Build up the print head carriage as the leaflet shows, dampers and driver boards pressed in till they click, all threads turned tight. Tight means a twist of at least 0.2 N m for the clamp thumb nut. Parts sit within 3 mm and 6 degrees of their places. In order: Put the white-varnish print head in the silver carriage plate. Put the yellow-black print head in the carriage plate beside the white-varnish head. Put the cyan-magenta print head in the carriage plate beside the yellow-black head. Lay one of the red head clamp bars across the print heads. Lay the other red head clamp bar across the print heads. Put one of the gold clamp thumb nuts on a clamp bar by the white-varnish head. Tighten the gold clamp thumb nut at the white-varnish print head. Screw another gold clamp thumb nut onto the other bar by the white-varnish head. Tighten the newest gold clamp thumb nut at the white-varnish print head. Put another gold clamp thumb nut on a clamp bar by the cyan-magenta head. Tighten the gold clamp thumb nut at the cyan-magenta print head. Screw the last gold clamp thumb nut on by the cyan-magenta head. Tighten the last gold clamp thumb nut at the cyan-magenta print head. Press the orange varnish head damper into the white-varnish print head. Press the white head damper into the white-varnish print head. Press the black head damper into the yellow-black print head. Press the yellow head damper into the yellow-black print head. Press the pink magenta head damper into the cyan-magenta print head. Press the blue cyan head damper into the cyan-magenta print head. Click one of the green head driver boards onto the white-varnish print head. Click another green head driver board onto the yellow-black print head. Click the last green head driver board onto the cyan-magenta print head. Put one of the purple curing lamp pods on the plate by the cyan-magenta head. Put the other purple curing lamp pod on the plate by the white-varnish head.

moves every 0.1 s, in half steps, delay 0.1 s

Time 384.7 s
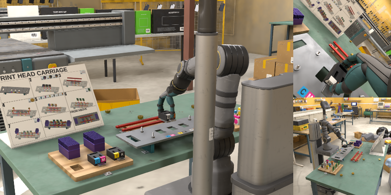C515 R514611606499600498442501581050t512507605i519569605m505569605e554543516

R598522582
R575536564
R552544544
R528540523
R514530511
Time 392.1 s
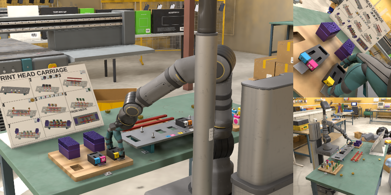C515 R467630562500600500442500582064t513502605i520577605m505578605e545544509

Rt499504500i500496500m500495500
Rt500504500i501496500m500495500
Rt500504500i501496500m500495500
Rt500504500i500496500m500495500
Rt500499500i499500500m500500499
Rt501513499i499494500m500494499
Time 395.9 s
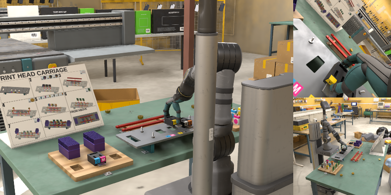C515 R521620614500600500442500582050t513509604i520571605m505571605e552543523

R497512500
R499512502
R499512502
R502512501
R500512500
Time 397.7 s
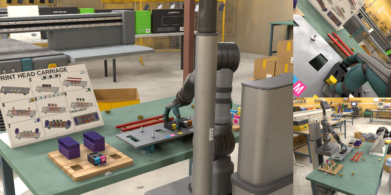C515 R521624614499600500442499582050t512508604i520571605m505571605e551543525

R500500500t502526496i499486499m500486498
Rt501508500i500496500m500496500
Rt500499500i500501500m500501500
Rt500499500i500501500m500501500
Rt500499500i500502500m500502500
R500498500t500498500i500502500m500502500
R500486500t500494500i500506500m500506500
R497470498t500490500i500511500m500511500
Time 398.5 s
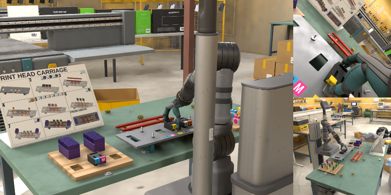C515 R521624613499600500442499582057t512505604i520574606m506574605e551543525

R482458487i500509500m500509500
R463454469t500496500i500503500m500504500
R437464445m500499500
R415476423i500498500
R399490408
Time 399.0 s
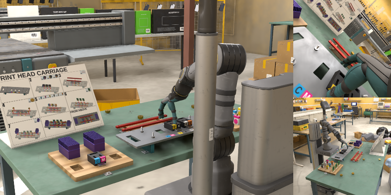C515 R514617608499600500442499582074t512496604i520582606m506582605e554543519

R392500401t501501500
R389506398
R387508397
R387508397
R386510396
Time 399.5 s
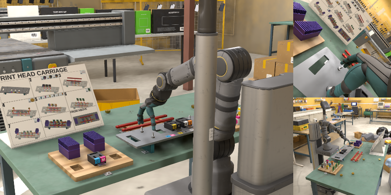C515 R493617588499600501442499582072t513497605i520581606m506582605e554545509

R386510396497498500500
R384510395
R384510395
R386512396
R388518400499500502500
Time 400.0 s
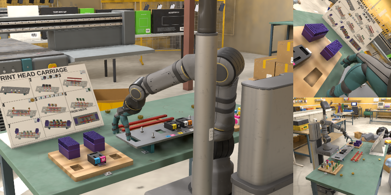C515 R470619568500600500442500581072t513497605i520581606m506582605e549545505

R396524406e444500511
R415532423
R438538443
R465534466
R482526484
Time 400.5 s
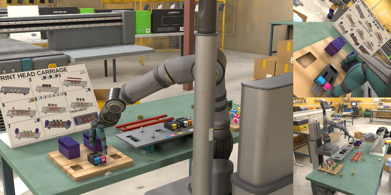C515 R453624552500600501442499582072t513497605i520581606m506582605e539545506

R494516495
hold
R500502500498500499500
hold
hold
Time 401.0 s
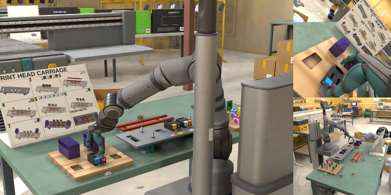C515 R452627550499600500442500581072t513497605i520581606m506582605e536546506

R500500503500500500500
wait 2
R502510504t500503500i500498500m500498500
R502520504t500505500i500496500m500495500
R502526504
R502526504t500505500i500496500m500495500
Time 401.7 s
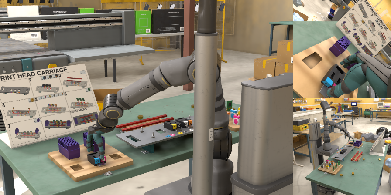C515 R452628551500600500442500581069t513499605i520580606m506581605e535546506

R500518503t500505500i500496500m500495500
Rt500505500i500496500m500495500
R500504503t500504500i500496500m500495500
Rt500504500i500496500m500495500
Rt500499500i500496500m500500499
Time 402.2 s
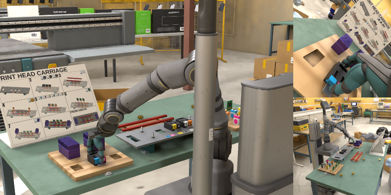C515 R452632551500600500442500581055t513506605i520573606m505573606e533547506

Rt499500500i500501500m500499500
Rt500514499i499495500m500494499
Rt501528496i499489499m500487498
Rt503537491i499482498m499482496
R502498501
R500486503t503536490i499481497m499480495
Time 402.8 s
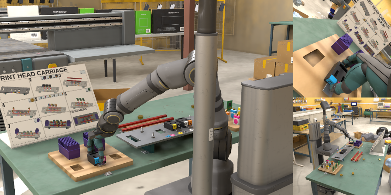C515 R452632551500600500442500581050t513509604i520571606m505571605e533547506

R502472504
R510450513
R526438525
R553434550
R579442575
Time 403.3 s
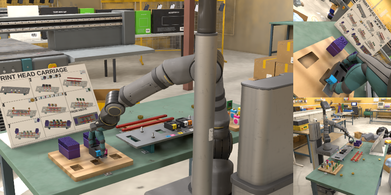C515 R454624553499600500442500581050t513509605i520571605m505571605e537545507

R597454594
R607464604
R612472607
R614476608
R615478610
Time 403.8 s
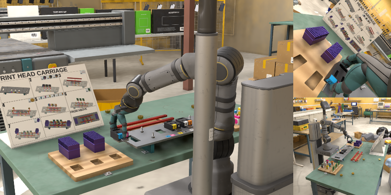C515 R473616571499600500442500581050t513508605i520571605m505571605e549545506

R615480610
R617480611
R615484610
R612496607
R605510600
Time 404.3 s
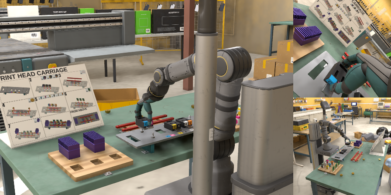C515 R495613592499600499442500581050t513508605i520571605m505571605e554545509

R584528578
R559540555
R531538531
R515530516
hold
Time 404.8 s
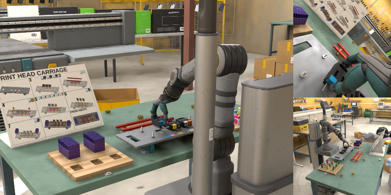C515 R508618605499600500442500581050t513508605i520571605m505571605e554543517

hold
hold
R500500500
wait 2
R499500502
R500504500502500501500
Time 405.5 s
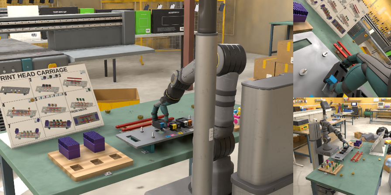C515 R509620605500600500442500581050t513508605i520571605m505571605e553543518

R500508500502498501500
R500512500
R500512500
R500514500
R500512500
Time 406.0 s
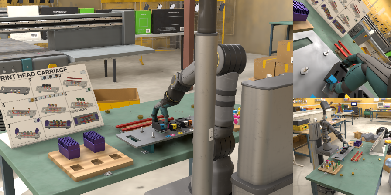C515 R508621605499600501441499581050t513508605i520571605m505571605e553543519

R500512503
R500512503
R499512502
R500512500
hold
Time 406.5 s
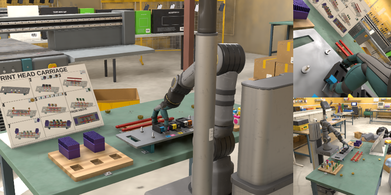C515 R508624605499600501441499581050t513508605i520571605m505571605e553543520

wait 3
Rt501519497i499490499m500490498
R499500502t499500500i500499500m500499500
Rt500499500i500501500m500501500
Rt500499500i500502500m500502500
Rt500499500i500502500m500502500
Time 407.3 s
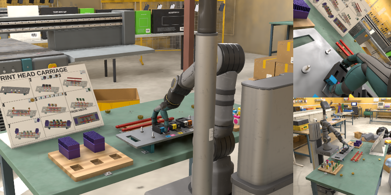C515 R508624605499600501441499581055t513505604i520572605m505572605e553543520

R500498500t500499500i500503500m500503500
R502484501t500491499i500508500m500508500
R503470500t500490500i500509500m500511500
R511458496t500493500i500507500m500507500
R519456494i500502500m500502500
R520464517t500501500
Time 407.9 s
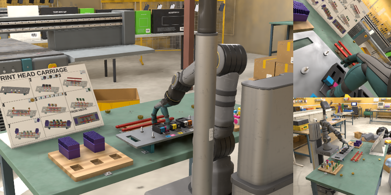C515 R509620604499600501441499581074t512496604i520583605m505583605e554543518

R511478548
R497488583
R486494605
R478494612500502500500
R476496605
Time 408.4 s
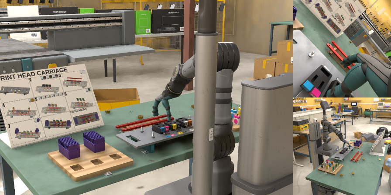C515 R510616616499600500441499581073t512497604i520582605m505582605e550543524

R478498586
R483498565
R490498540
hold
hold
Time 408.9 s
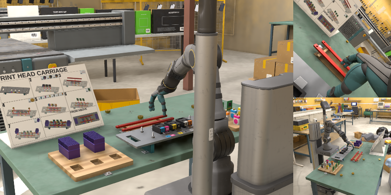C515 R506615630499600500442499581073t512497604i520582605m505582605e541544538

hold
hold
R508502483t500504500i500498500m500498500
R517502465t500510500i500492500m500492500
R533502437t500513500i500489500m500488500
R540502430t500513500i500489500m500488500
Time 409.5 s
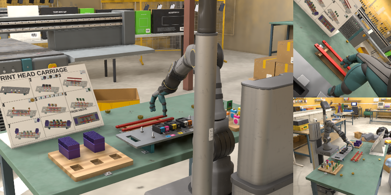C515 R508616628499600501442499581062t513503604i520577606m505577605e541544537

R524504481t500512500i500489500m500488500
R499506552498500499500t500505500i500490500m500495500
R474510611t500503500i500495500m500495500
R462518637t500498500i500499500m500499500
R460536635t501508499i499496499m500494499
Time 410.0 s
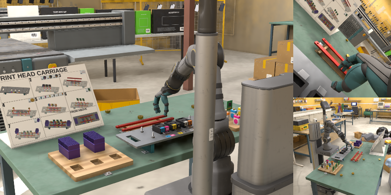C515 R509616632500600500442500581037t513515604i520563606m505565606e542544537

R461554621501500498500t500501500i500498500m500497500
R471568588t500506499i500496499m500496499
R482570557t500499500i500501500m500501500
R491556528i500501500m500501500
R498538513
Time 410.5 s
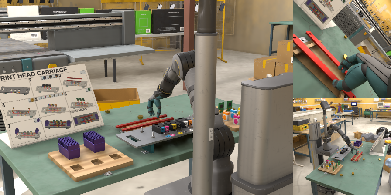C515 R503627651501600500442501581030t513519604i520561605m505561605e531554557

hold
R499508502
R500504500
hold
hold
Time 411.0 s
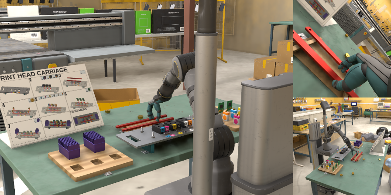C515 R503631651500600500442500581032t513518604i520561605m505562605e530556559

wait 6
R503508500499500502500t500504500i500495500m500495500
R503516500
R501522498m500495500
R500522500t500503500i500495500m500495500
R500516500t500503500i500495500m500495500
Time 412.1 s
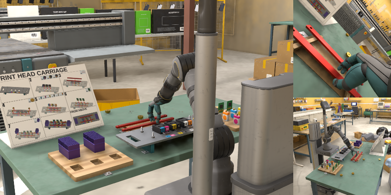C515 R503633651500600500442500582023t513521604i520557605m505557605e531556560

Ri500495500m500495500
Rt500503500i500495500m500495500
Rt499503500i500495500m500495500
R500500500t499503500i500495500m500495500
Rt500503499i500498499m500498499
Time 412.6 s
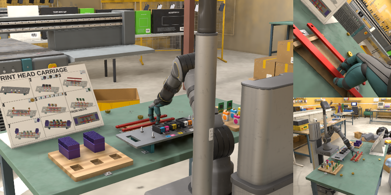C515 R503635651500600500442500581014t513524604i520550606m505550606e531556561

Rt501512496i499495497m500495497
Rt502520493i498492496m499492495
Rt502521492i498491496m499491495
R500496500t502521493i498490497
R500484500
R500470500
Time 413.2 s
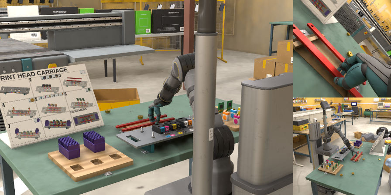C515 R503635651500600500442500581011t513526604i520549605m505549605e531556561

R500458500m500490496
R501452498
R506442489
R512432474
R525430441
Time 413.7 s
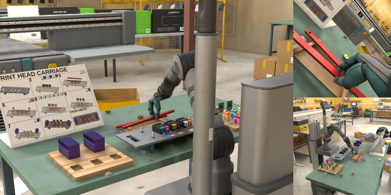C515 R504626650500600500442500581011t513526604i520549605m506549605e531554558

R536438409
R547452385
R553466370500500500500
R555478364500500500500
R557484368
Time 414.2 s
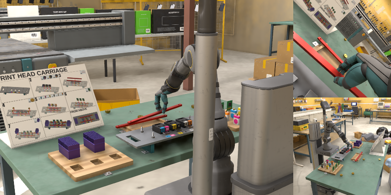C515 R511616632500600501442499582011t513526604i520549605m506549605e540545541

R559482389
R556478422
R540478483500500500500
R521484536
R505498564
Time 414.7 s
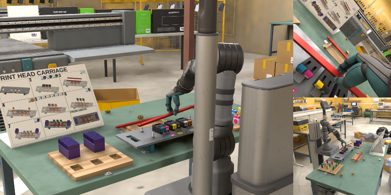C515 R522612616499600502442498582011t513526604i520549605m506549605e553543521

R498514566
R498520546
R499518524
R500512510
hold
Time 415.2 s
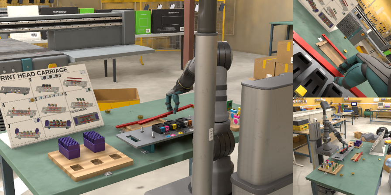C515 R521614625499600501442499582011t513526604i520549605m506549605e547543531

Rt503520493m498490495
hold
hold
R499502502
R498506503
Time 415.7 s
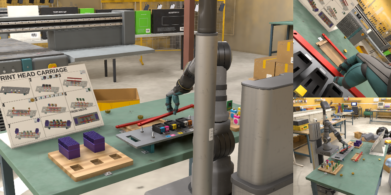C515 R522615625499600502442498582011t514526604i520550606m505549605e547543531

R498510503
R496512505500498500500
R498512503
R498512503
R500514503
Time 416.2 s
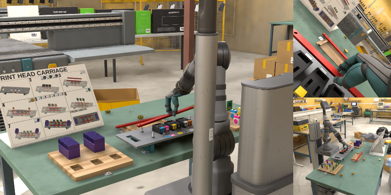C515 R521616626499600502442498581011t514526604i520550606m505549605e546543532

R502514501
R500514500
hold
hold
hold
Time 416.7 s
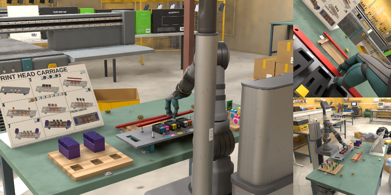C515 R521619626499600502442498581011t514526604i520550606m505549605e545543533

hold
R500492503
R500486503t501520493m500491496
R502486501
R500490500
hold
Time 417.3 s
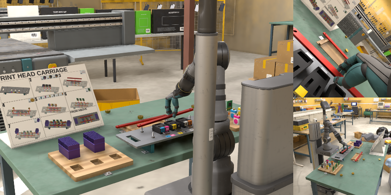C515 R521618626499600502442498581011t514526604i520550606m506549605e545543533

hold
hold
R500492500
R502486501
R502486501
R500490503
